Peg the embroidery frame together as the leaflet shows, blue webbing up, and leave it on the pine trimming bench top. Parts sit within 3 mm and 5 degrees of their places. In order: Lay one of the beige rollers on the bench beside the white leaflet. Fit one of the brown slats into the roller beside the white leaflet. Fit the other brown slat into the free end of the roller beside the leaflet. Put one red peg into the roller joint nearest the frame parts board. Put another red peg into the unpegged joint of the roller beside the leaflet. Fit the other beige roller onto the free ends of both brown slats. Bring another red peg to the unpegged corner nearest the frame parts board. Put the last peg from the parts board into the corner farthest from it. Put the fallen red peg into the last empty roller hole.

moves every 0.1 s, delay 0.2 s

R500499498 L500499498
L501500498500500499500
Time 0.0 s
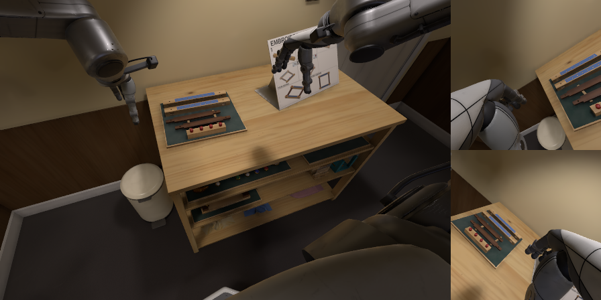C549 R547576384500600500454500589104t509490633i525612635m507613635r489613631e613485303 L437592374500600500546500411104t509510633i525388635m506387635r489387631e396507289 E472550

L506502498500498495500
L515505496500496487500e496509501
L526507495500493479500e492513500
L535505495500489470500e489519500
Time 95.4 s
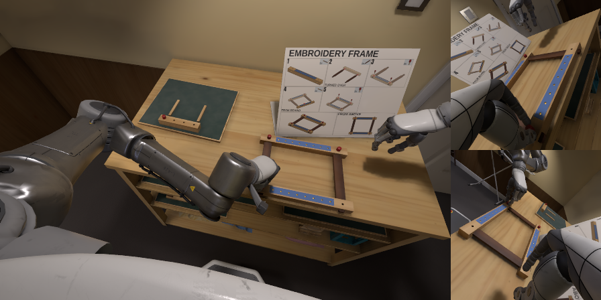C554 R621627344496600501403496524017t515528634i517574635m507547580r489543571e652553257 L530644322503600503426505433002t517462634i517435636m507451568r489454560e427593337 E513555

L498486501i500499500
L492477505t500503500i500497500
L484472511t499508500i499493500m500501503r500501503
L472481521t498509500i499492500m500500505r500501506e467472504
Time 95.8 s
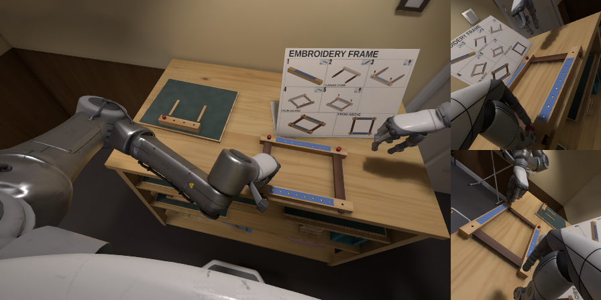C554 R621628344496600501403496524017t515528634i517574635m507547580r489543571e652554257 L529638323504600503426505433005t516463634i517434636m507451568r489454560e426589339 E513555

L462493530i499495500m500501508r500501506e453471497
L457498534r500501506e448471491
L456499534m500499504r500501505
L457499533m500500502r500502504
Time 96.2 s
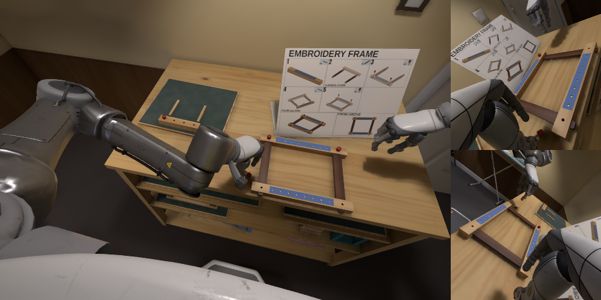C554 R621628343496600501403496524017t515528634i517574635m507547580r489543571e652553257 L514633335503600503426505433016t515472634i516426636m507453575r489455567e407577338 E513555

L458499533m500500502
L458499534m500500502
L457500534m500500502e470469484
L457500533e473470484
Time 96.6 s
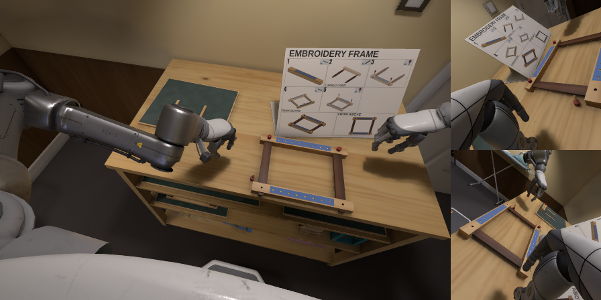C554 R622628343496600501403496524017t515528634i517574635m507547580r489543571e652553257 L496633351503600503426505433017t515472634i516426636m507453578r489457571e388565330 E513555

L457499533500500501500m500500502e478473485
L457499534
L458499534500499500500
L458499533
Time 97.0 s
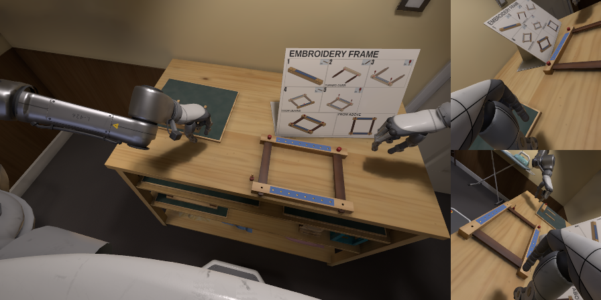C554 R622628344496600501403496524017t515528634i517574635m507547580r489543571e652554257 L477633366503600503425504433017t515473634i516426636m507453580r489457571e377553323 E513555

L458499533
L458499533
L458499533500500501500
L461500530
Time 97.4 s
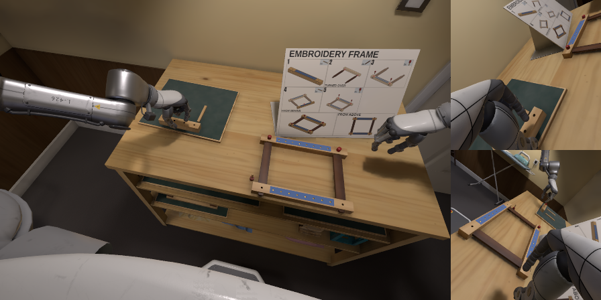C554 R622628343496600501403496524017t515528634i517574635m507547580r489543571e652554257 L459633381503600503426504433017t515473634i516426636m507452580r489457571e373544319 E513555

L467501526
L479506516
L491510506
L498507500
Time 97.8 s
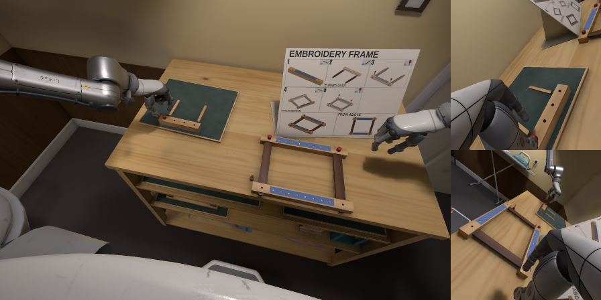C554 R622628343496600501403496524017t515528634i517574635m507547580r489543571e652554257 L445635393503600502426504433017t515473634i516426636m507452580r489457571e375537320 E513555

hold
hold
hold
hold
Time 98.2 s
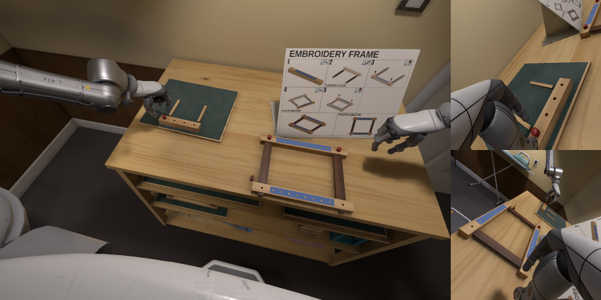C554 R622628343496600501403496524017t515528634i517574635m507547580r489543571e652554257 L445637393502600503426503433017t515473634i516426636m507452580r489457571e375539321 E513555

L501500499
L501500498
hold
hold
hold
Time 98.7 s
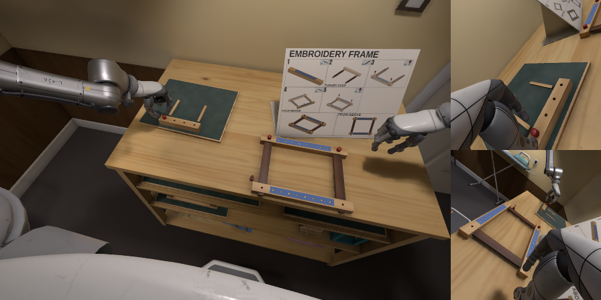C554 R622628343496600501403496524017t515528634i517574635m507547580r489543571e652554257 L445637393502600503426503433017t515473634i516426636m507452580r489457571e375539321 E513555

L501504500t501496500i500504500
L501509500t501495500i500505500
L500510499500500499500t501495500i500506500
L500507499t501496500i501506500
L500504499t501496500i501506500
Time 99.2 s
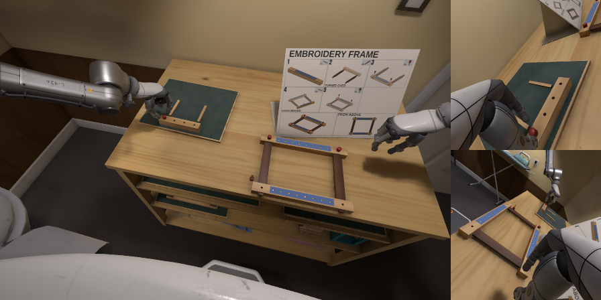C554 R622628343496600501403496524017t515528634i517574635m507547580r489543571e652554257 L445639393502600502426503433011t515469634i516430636m507452580r489457571e375542321 E513555

Lt501496500i501506500
Lt500496500i500506500
Lt500499500
Lt500495499i500506498m500501499
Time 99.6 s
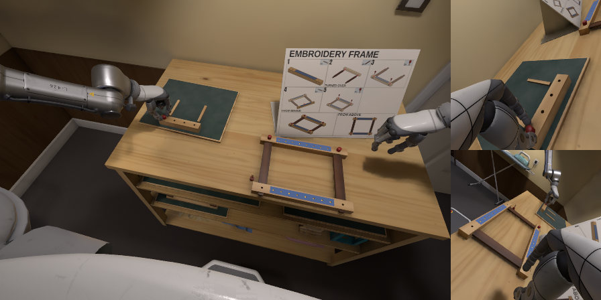C554 R622628343496600501403496524017t515528634i517574635m507547580r489543571e652554257 L445641393503600502426504433004t516465634i517437636m507452580r489457571e375543321 E513555

Lt501490497i502510496m500500497r500499497
Lt501485495i502513494m500500496r500500497
L500498499t501485495r500500497
L500495499t501485495i502514495m500500497r500500497
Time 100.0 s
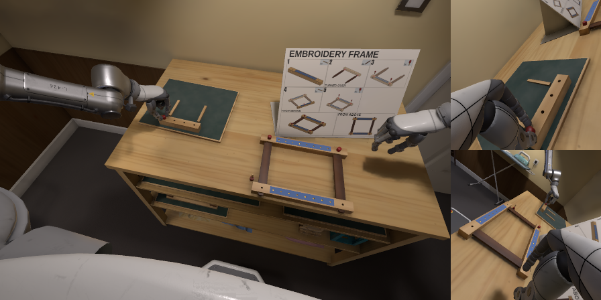C554 R622628343496600501403496524017t515528634i517574635m507547580r489543571e652554257 L445641393503600502426504433002t516464634i517439636m507453578r489456569e375543321 E513555

L500490498t501486495m500500497r500500497
L500484498t501486496m500500497r500499497e504484503
L501479498t501486496i503515495m500500497r500499497e502481501
L509478494t501486496m500500497r500499497e501487500
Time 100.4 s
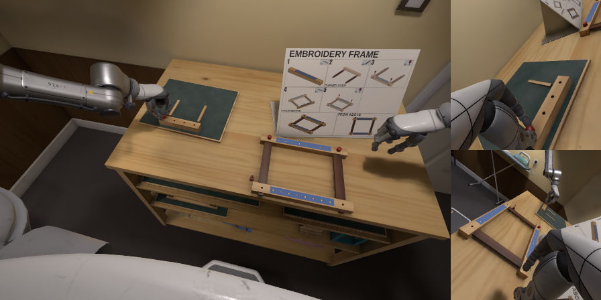C554 R622628343496600501403496524017t515528634i517574635m507547580r489543571e652554257 L445638393503600502426504433001t516463634i517438636m507452574r489456566e375539321 E513555

L519481488t501486496m500500497r500499497
L532490480t501486495m500500497
L542497474t501485495m500500497r500499498
L546500472t501485495m500499498r500499499
